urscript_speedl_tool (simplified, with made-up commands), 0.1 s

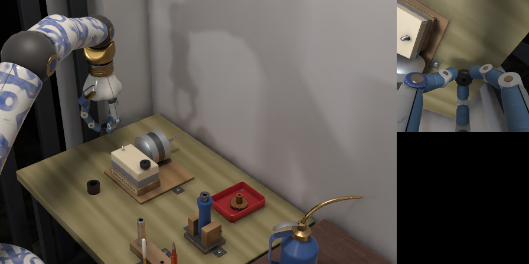R -229 860 1349, 0 100 0, -63 0 78, 18, tips 0 -16 146, 16 9 146, -14 8 145. Base. Camera 950, 0 55 84, 100 0 0

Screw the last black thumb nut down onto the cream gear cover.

speedl(in_tool([0.023, -0.055, -0.078, -0.03, 0.01, -1.98]), a=5)
rq_move(249)
set_thumb([0.000, 0.000, 0.000])
set_index([0.000, 0.000, 0.000])
set_middle([0.000, 0.000, 0.000])
set_base([0.000, 0.000, 0.00])
